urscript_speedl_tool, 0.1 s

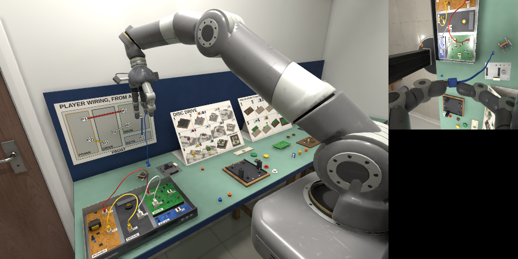R -182 205 707, 16 94 -31, -43 34 83, 15, tips 0 -23 158, 30 115 165, 0 15 159, -30 110 167. Base. Camera 1380, -2 37 93, 100 5 0

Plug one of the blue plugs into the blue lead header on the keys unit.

speedl(in_tool([0.000, 0.000, 0.000, 0.00, 0.00, 0.00]), a=5)
rq_move(254)
set_thumb([0.000, 0.000, 0.000])
set_index([0.000, 0.000, 0.000])
set_middle([0.000, 0.000, 0.000])
set_ring([0.000, 0.000, 0.000])
set_base([0.000, 0.000, 0.00])
